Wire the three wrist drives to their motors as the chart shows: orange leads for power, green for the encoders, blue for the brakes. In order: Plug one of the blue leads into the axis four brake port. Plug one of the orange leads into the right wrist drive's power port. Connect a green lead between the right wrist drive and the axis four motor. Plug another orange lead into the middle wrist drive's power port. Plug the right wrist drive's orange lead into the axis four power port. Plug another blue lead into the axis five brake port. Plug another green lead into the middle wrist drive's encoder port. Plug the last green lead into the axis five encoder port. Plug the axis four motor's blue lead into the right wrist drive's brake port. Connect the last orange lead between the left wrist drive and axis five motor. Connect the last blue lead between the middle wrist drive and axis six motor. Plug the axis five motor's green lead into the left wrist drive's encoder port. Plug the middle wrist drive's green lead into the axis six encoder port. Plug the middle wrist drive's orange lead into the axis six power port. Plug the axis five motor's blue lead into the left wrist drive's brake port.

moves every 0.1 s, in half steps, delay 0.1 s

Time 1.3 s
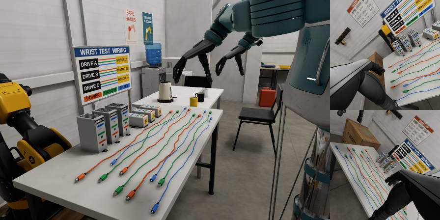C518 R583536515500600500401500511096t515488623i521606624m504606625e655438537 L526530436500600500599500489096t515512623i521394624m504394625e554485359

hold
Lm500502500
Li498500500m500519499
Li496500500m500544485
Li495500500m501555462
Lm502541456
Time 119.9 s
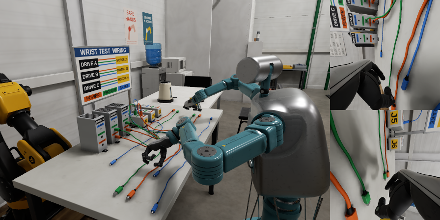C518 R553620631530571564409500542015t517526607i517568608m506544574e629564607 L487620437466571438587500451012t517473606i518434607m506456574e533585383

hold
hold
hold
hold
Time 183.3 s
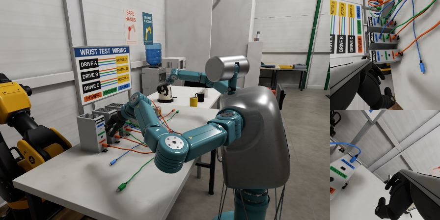C518 R496599661503596527421486560014t517526607i517568608m506544574e585562620 L435594454441572463553499415015t517474606i517432608m506457574e505579389

R509542506526488473500 L488544444500462502500
R507544504526488473500 L489554448500462502500
R505546503526488475500 L491560451500464502500
R507548504526488475500 L491564449500464502500
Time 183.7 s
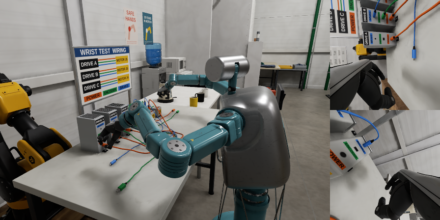C518 R499607663518587545414491550014t517526607i517568608m506544574e583564619 L433604442453571448573499432015t517474606i517432608m506457574e507582387

R507552504526488473500e485508495 L491568447500466502500
R507552504524490477500 L491564451498472502500
R507550504518492484500 L493554459498482500500
R507540504510496490500 L496536472500492500500
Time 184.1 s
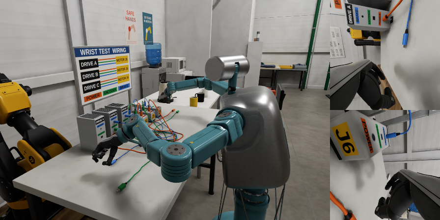C518 R501617664528574562409498542014t517526607i517568608m506544574e580567619 L432617431464570438586500450015t517474606i517432608m506457574e508585386

R503520503 L499516487
hold
L500500500500500500500
hold
B498500500
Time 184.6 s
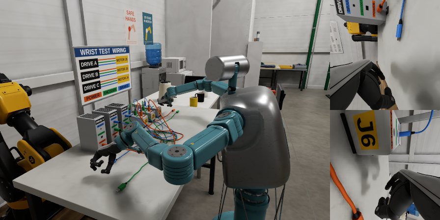C518 R501621665529571564409500541014t517526607i517568608m506544574e580568619 L432620428466570438588500452015t517474606i517432608m506457574e509585386

B490500500
B475499501
R502496498 B461499501
B452499501
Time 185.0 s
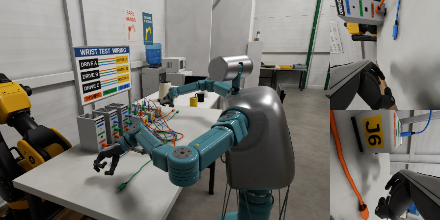C518 R510621661529571564409500541014t517526607i517568608m506544574e589568615 L440621425466570438588500452015t517474606i517432608m506457574e518585382

B452499501
B461499501
B476499501
hold
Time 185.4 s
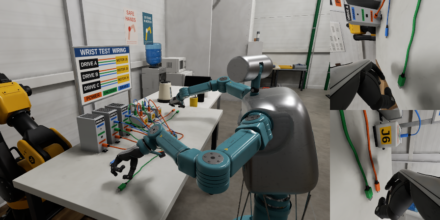C518 R526620654528571564409499541014t517526607i517568608m506544574e604568608 L457620417466570438588500452015t517474606i517432608m506457574e534585375

hold
hold
hold
hold
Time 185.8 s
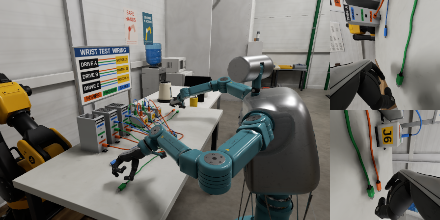C518 R525621654529571564409500541014t517526607i517568608m506544574e604568608 L456620417466570438588500452015t517474606i517432608m506457574e534585375

hold
R505504513 L498522502
R514506530 L498542502
R519510541 L497552503
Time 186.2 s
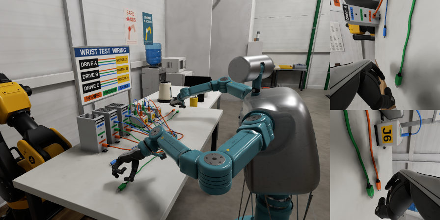C518 R526622657529571564409500541014t517526607i517568608m506544574e605569609 L456625418466570438588500452015t517474606i517432608m506457574e534586375

R523512546 L498548502
R522512548 L500536500
R521516546500498500500 L500520500
R514528530 L500508500
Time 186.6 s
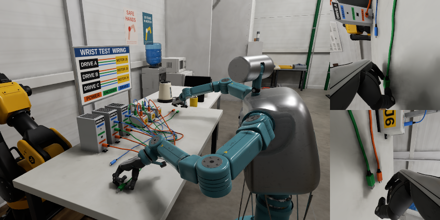C518 R530624666528571564409500541014t517526607i517568608m506544574e608571610 L456632418466570438588500452015t517474606i517432608m506457574e533588376

R506542512
R494538488 L500502500
R486524470e487502495
R479510454e481494494 Lt500499501
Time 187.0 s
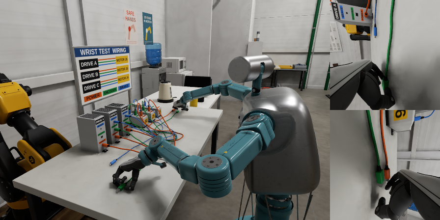C518 R530631665528571564408500540014t517526607i517568608m506544574e606574610 L456632418466570438588500452015t517474606i517432608m506457574e533589376

R478504452500500498500
R479502454
R484500464 Li500501499
R489502475 Lt501500500
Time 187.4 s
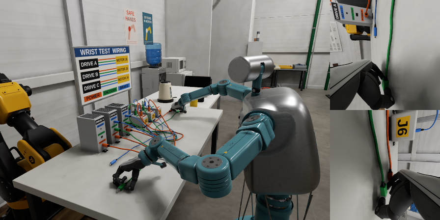C518 R526632656529571565408500540014t517526607i517568608m506544574e603573609 L456632418466570438588500452014t516473607i517432608m506457574e533589376

R493506486
R497506493
hold
Lt502501500
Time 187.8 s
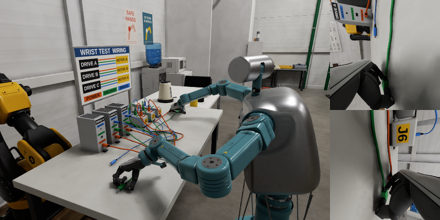C518 R525632654529571565408500540014t517526606i517568608m506544574e602573608 L456632418466570438588500452014t517474606i517433608m506457574e533589376

Rt501501500
Li500500501
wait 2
Rt501505500i501495500 Lt501496501i501505500
hold
Ri501495500 Lt500496500i500505500
Ri500495500 Lt500497500i500505500
Ri500495500 Li500505500
